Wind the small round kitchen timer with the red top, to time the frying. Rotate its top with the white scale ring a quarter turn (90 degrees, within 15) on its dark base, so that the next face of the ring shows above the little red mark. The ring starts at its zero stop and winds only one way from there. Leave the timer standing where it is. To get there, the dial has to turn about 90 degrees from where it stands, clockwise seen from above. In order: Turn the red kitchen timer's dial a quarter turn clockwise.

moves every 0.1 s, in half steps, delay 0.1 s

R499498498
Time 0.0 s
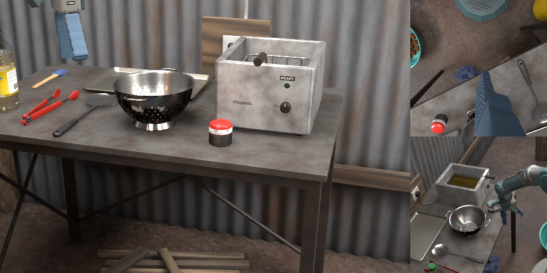C523 R417592581500600501451500587090e361470530

R511504498502496503500
R531512501504492507500
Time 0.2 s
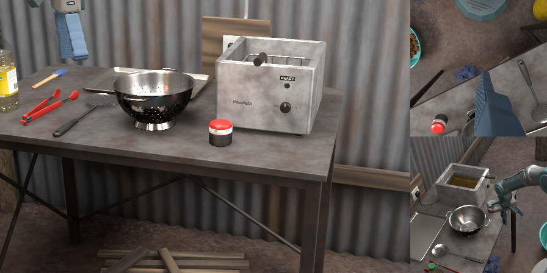C523 R418592581499600501451499587090e362470530

R560524504510484513500
R584532509516476516500
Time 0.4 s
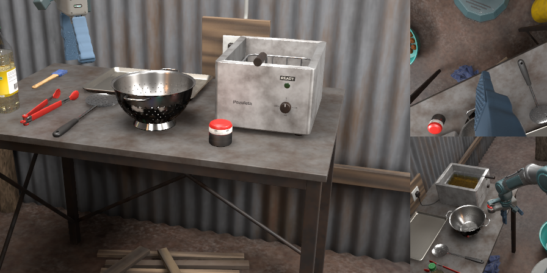C523 R423595582495600503447495584090e368472533

R596538509522470515500
R593538508525468511500
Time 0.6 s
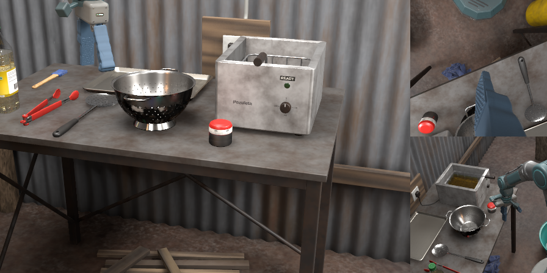C523 R434599583488599510439485578090e378476536

R588536509526470505500
R585532511529470502500
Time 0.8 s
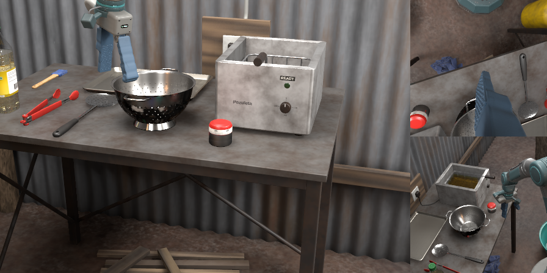C523 R443603584484597517431477569090e387481537

R583532512530470499500
R580532511529472495500
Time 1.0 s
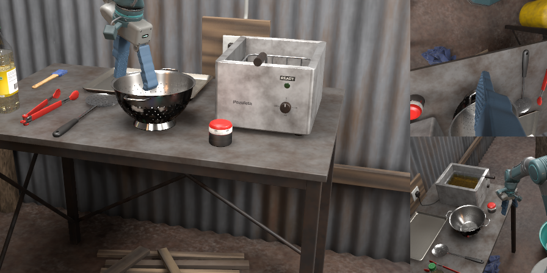C523 R452606585481595525424470558090e396486537

R579532512530472492500
R574530512529472490500
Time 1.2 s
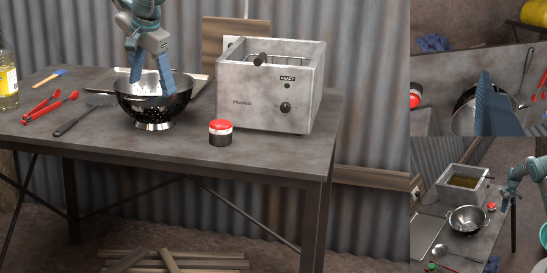C523 R460610586480592533418466547090e403491537

R573530513529474486500
R568530514528474484500
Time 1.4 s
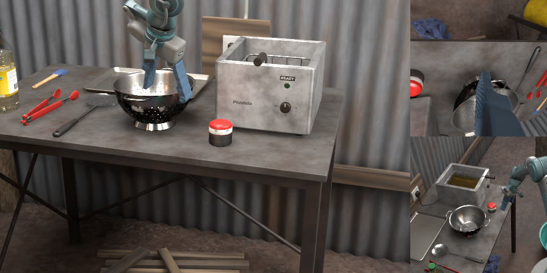C523 R468613588480590540413465535090e410496537

R566530515528474481500
R566530515528476481500
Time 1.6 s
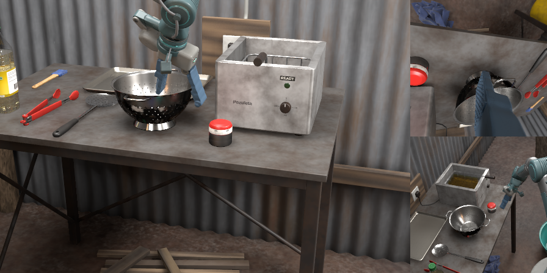C523 R475617589481587546408468523090e415502536

R565530516527476479500
R561530518526478478500
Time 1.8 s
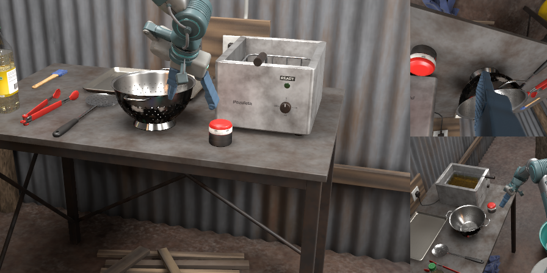C523 R482620590482583553405472512090e421508535

R558530520525478476500
R556532521524478474500
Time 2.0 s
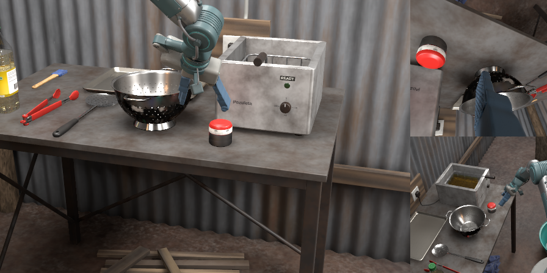C523 R488623592484579559402479502090e425514535

R550532522523478475500
R539532523521480476500
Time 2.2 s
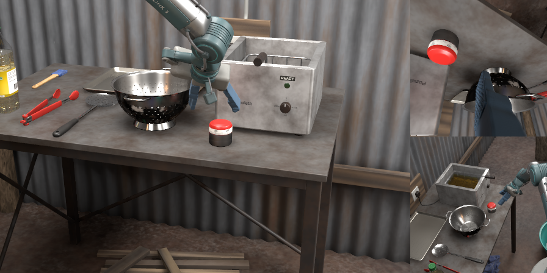C523 R494627594486576564401488492090e429520534

R526526524517484481500
R512520521513488486500
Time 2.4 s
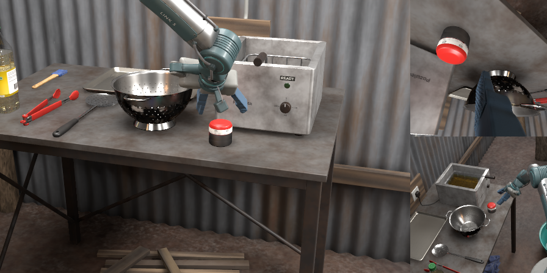C523 R497630597487573567401495485090e432525534

R502512515508494490500
R498504508
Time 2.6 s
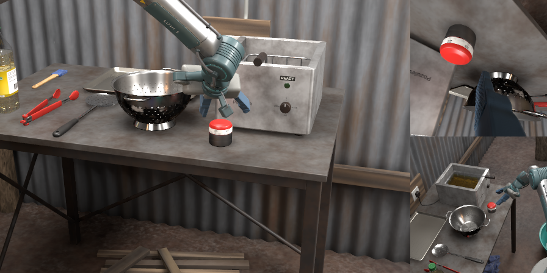C523 R498632598487571569402499482090e433528535

hold
hold
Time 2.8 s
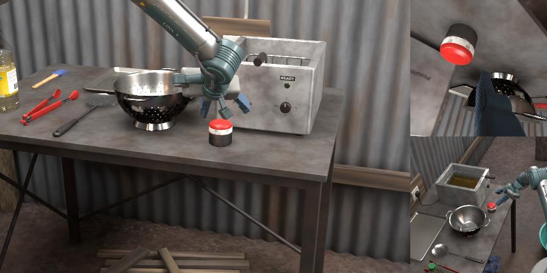C523 R498632599487571570402500482090e433528535

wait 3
R494494501
hold
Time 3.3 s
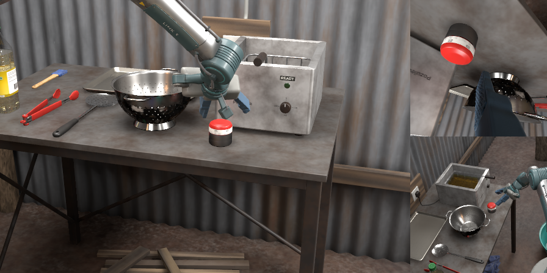C523 R498632599488571570402500483090e432527535

hold
hold
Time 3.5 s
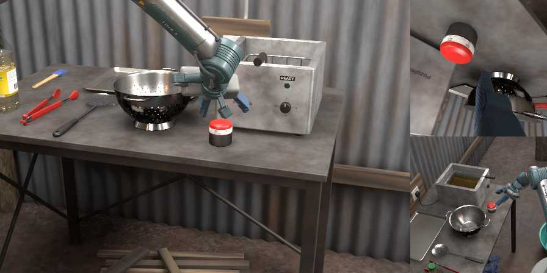C523 R498632599488571570402500483090e432527535

R499502503
R499514514
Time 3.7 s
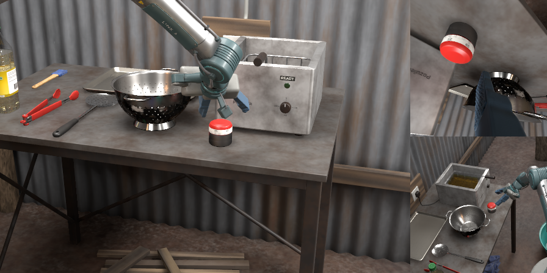C523 R498632599488571570402500483090e432527535

R500528528500498500500
R501542541
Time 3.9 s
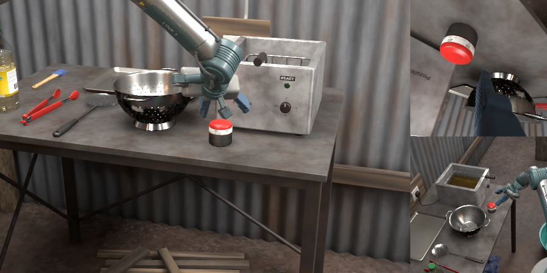C523 R498634600487571570402500483090e433530537

R503548545
R501542541
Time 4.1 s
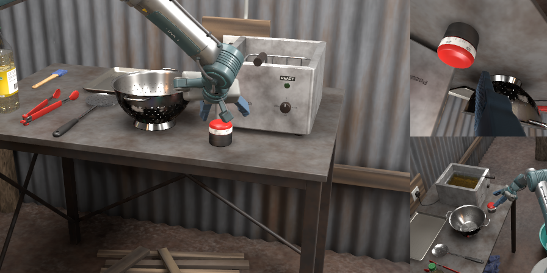C523 R498639605487571569402499482090e435535539

R501530534
R502518524
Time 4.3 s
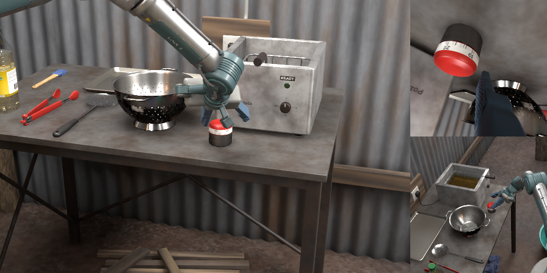C523 R499643609486571569402499481090e435539542

R502512515499500498460
R501504509499500498460
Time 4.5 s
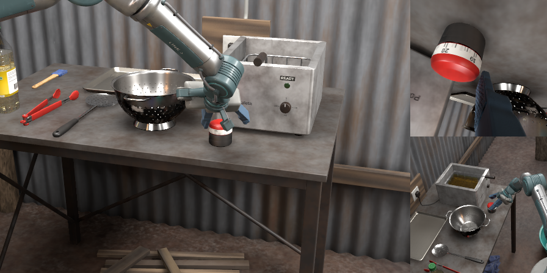C523 R499645611487571569402499482090e435541543

R499500503500500500460
R500496500502500499475
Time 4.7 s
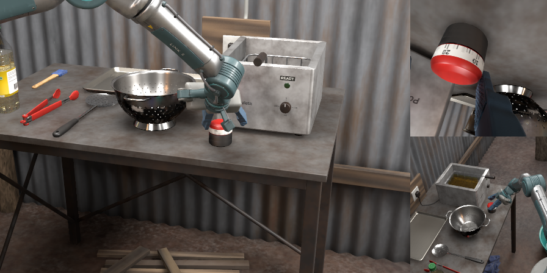C523 R499646612487571569402500481061e436542543

hold
hold
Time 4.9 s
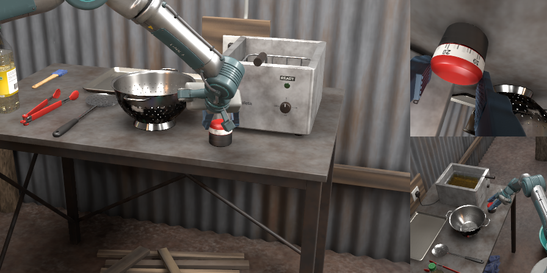C523 R500646612487571570402500481060e436542543

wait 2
R498506501498502501500
R498514501499506503500
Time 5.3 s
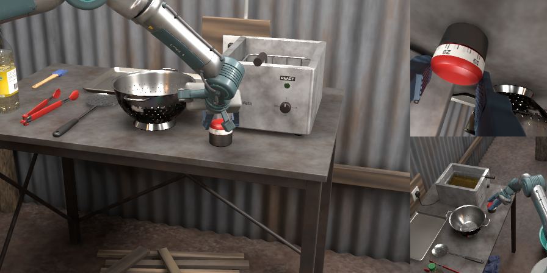C523 R500646612487571570402500481060e436542543

R499516503499516503500
R501516506499526503500
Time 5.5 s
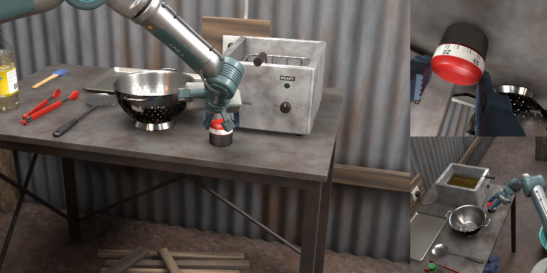C523 R500646612489570570401500484060e435541543

R501516509499534503500
R503516510499538503500
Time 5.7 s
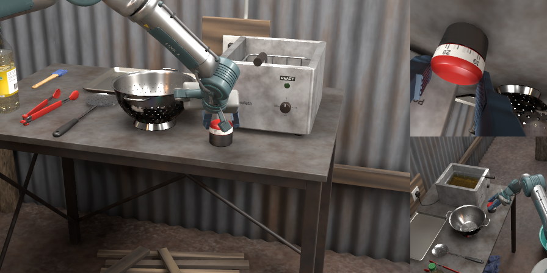C523 R500646613496570571400500494060e434538544

R503516510499538503500
R503516510498538504500
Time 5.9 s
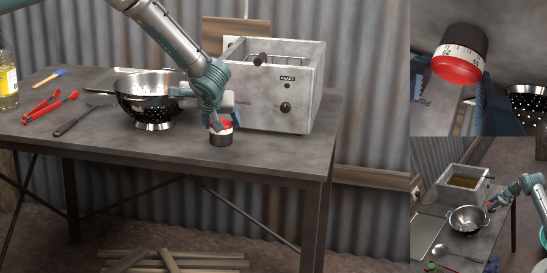C523 R501646614506570571400500508060e432534545

R503516510498540504500
R502516508499540503500
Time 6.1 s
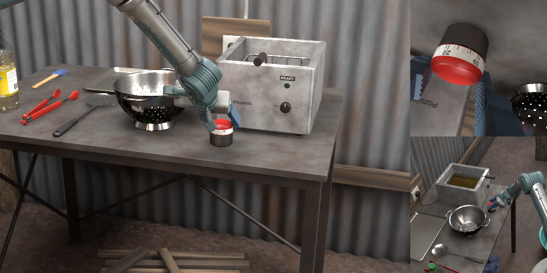C523 R502646615516570569402500521060e430531547

R504516507500538504500
R504514507500538504500
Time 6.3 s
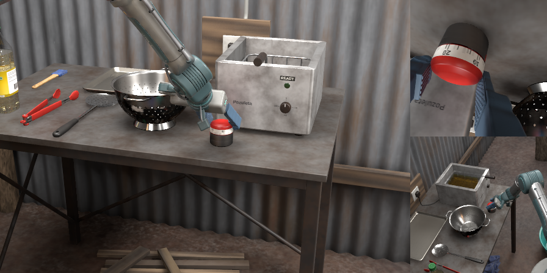C523 R503646616526570567406501535060e428528549

R503514505500536504500
R502516503500532504500
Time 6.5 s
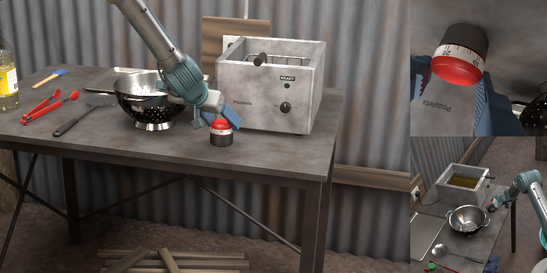C523 R504646616534570562412501547060e426527551

R498516501500520504500
R496516500500512504500
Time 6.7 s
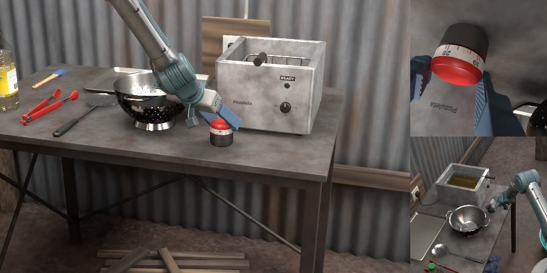C523 R505646617541570559417501556060e425526553

hold
hold
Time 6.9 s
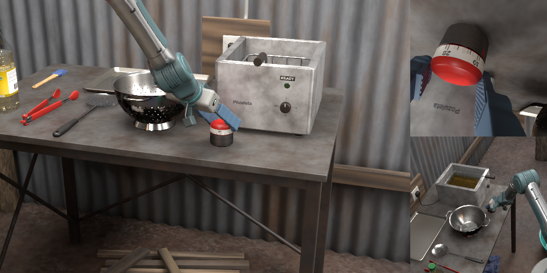C523 R505646617542570557419501559060e425526554

hold
R496508500501500502510
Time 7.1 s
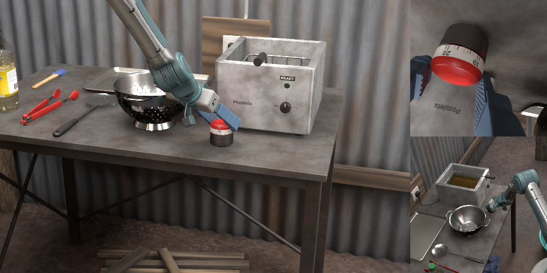C523 R505646617542570557419501559060e425526554

R497500499500500500521
R498498501
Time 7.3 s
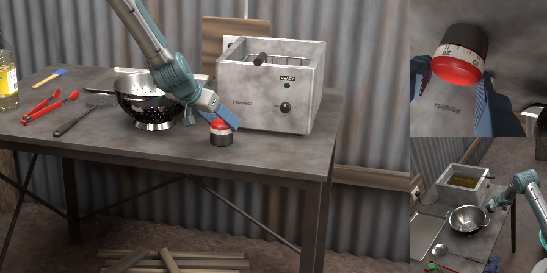C523 R505647617542570557419501559068e425526554

R498494501
hold
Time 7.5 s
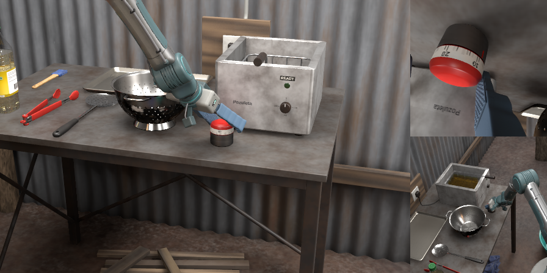C523 R505646617542570557419501559082e425525554

R495496499500498500500
R488494500500492500500
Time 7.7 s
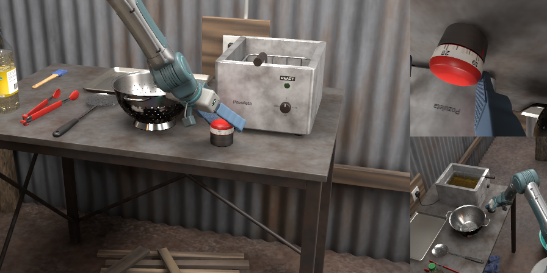C523 R505646617542570557419501558082e425525554

R481494499501482502500
R481494495501472502500
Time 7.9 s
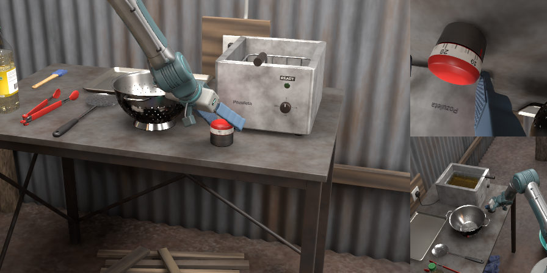C523 R503646617539570560416501554082e425525553

R486498492500466500500
R487498489500462500500
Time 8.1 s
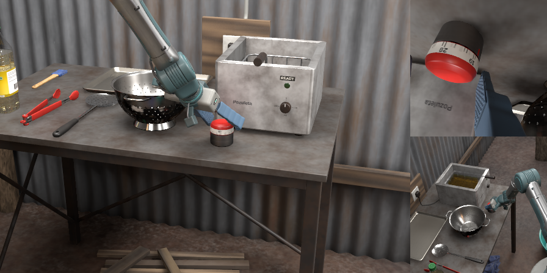C523 R502646617531570564410501544082e426526550

R487498489500460500500
R487498486499460503500
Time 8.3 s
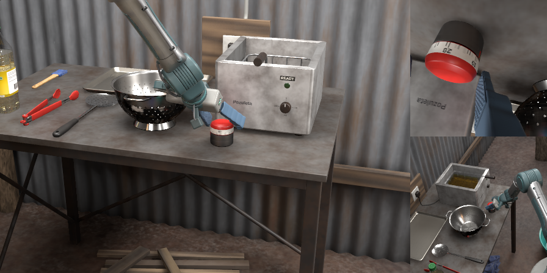C523 R501645616522570567405501531082e428528548

R490498487499462503500
R492498486500462500500
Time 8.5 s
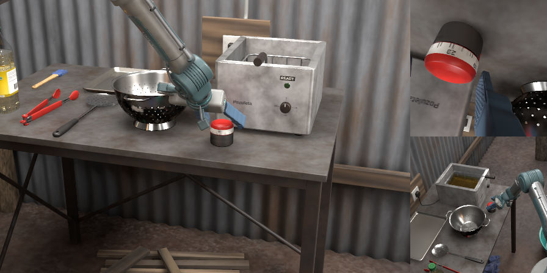C523 R500645615512571569402500517082e430530546

R490498487500462500500
R492498486500460500500
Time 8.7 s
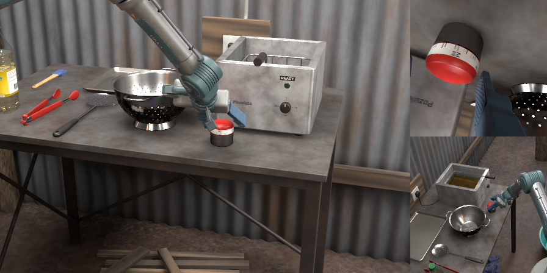C523 R500646613503571570400500504082e432533544

R495498487500462500500
R498498489500472500500
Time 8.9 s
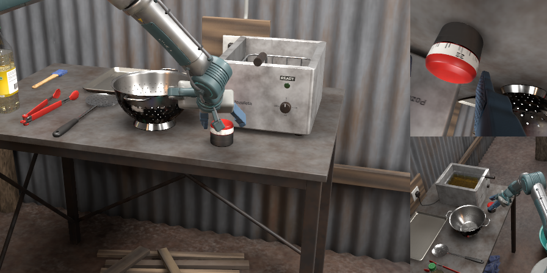C523 R499646612493571570401500490082e434538543

R501496495501482502464
R502496499
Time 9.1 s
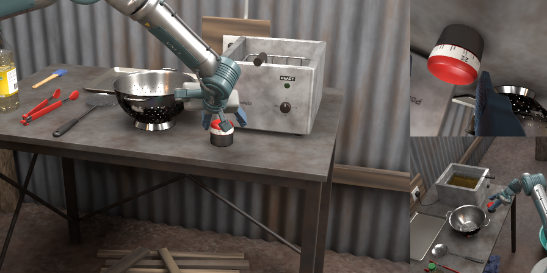C523 R499646611488571569401500483082e435541543

R503498501
R501498502
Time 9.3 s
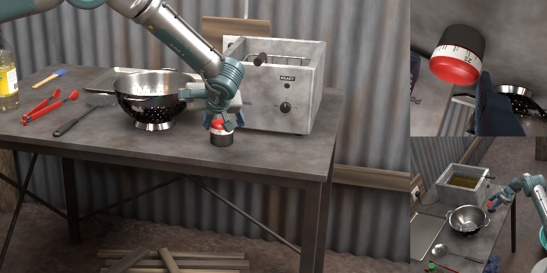C523 R500646611487571569402500482061e436542542

hold
hold
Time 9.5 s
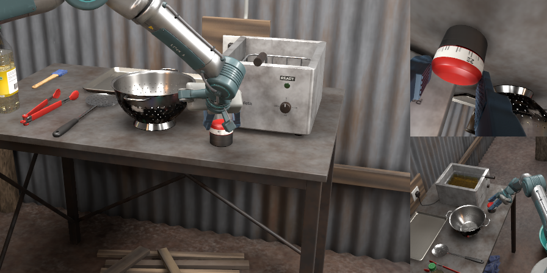C523 R500646611487571569402500482061e436542542

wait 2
R498508501
R499514503501504502500
R500516504499514503500
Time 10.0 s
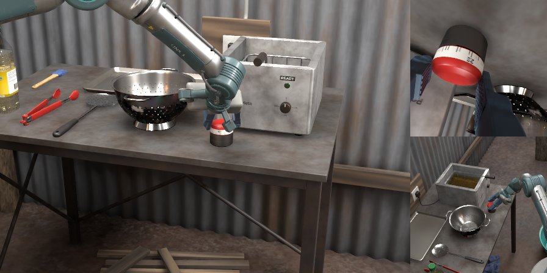C523 R500646611487571570402500482061e436543543

R502516508498526501500
R502516511498534501500
